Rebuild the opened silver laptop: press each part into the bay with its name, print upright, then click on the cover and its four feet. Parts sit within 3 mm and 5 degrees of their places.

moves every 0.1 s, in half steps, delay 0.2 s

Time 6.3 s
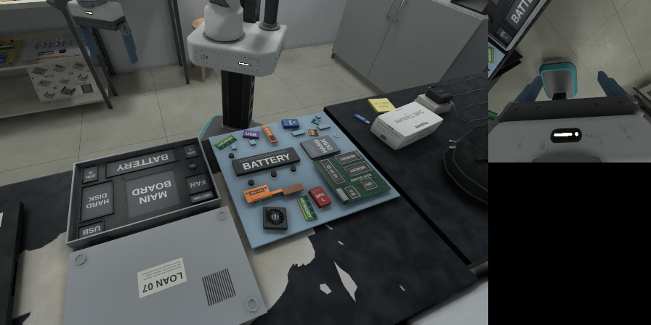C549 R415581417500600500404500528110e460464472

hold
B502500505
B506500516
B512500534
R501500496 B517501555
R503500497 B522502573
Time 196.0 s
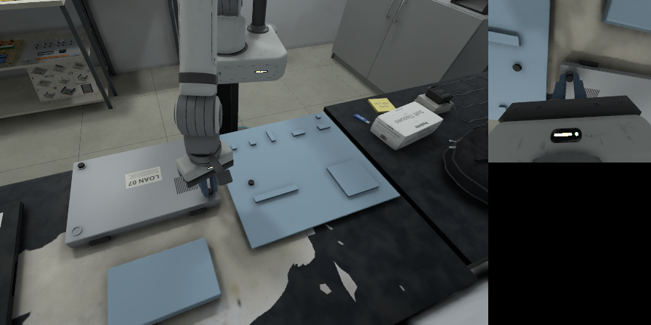C549 R482625338500600500418500443014e484495397

R499528502
R499536502
hold
hold
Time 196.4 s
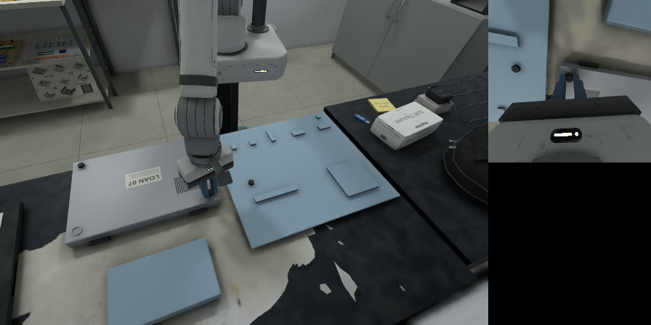C549 R482625338501600499418500443014e484496397

R499518502
R501506503
R501502503
R499498502500500500510
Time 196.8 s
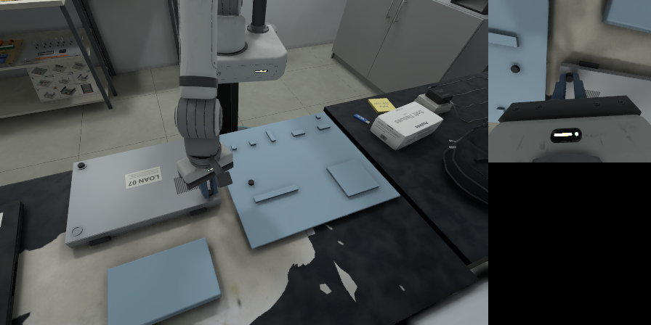C549 R482625338501600500418500443014e484496397

R499498502500500500507
hold
hold
R502498501
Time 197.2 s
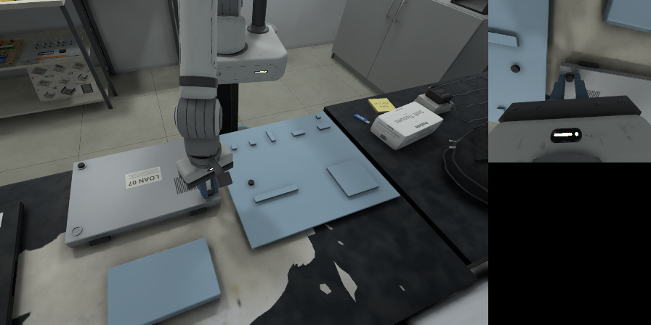C549 R482625338500600500418500443021e484495397

R502486501
R507474503500500500505
R531470514
R561476526
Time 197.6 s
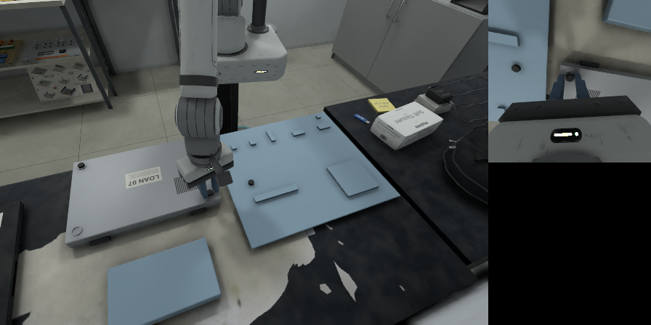C549 R482623338500600500418500443021e484494399

R585486535
R594496540
R586508537
R570516529
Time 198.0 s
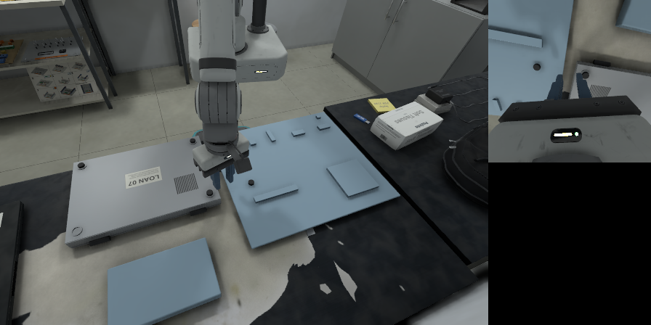C549 R495620344500600499418500443026e493489403

R542522518
R522520510
R507512505
R502504501
